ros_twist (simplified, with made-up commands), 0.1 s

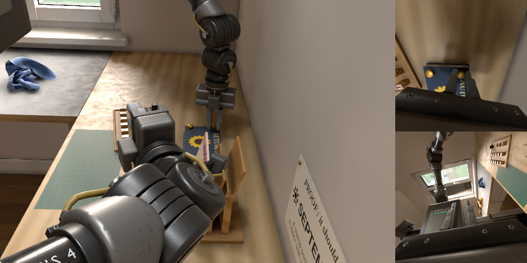R 392 -100 317, -40 92 0, 0 0 -100, 16. L 544 335 41, 0 0 -100, 98 -19 0, 17. Base. Camera 484 -581 602, 1 84 -54, 100 1 4

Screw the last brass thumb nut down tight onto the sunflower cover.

right_twist: {linear: {x: 0.000, y: 0.000, z: 0.000}, angular: {x: 0.00, y: 0.00, z: 0.00}}
right_gripper: {position: 0.016}
left_twist: {linear: {x: 0.000, y: -0.003, z: 0.000}, angular: {x: 0.00, y: 0.00, z: 1.58}}
left_gripper: {position: 0.032}
cmd_vel: {linear: {x: 0.000, y: 0.000}, angular: {z: 0.00}}
